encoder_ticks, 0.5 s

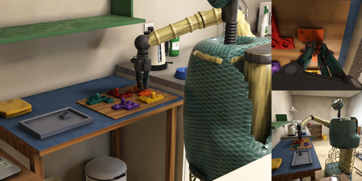R joints 119 42 55 108 107 70 -108, 713 -184 50, -1 0 -100, -26 -97 0, 17. Torso joints 556. Camera -773 1194 709, 71 -63 -32, -67 -75 0
3407,2523,2669,3281,3266,2846,816,17,556

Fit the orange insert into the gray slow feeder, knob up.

3452,2489,2702,3278,3323,2884,870,0,556
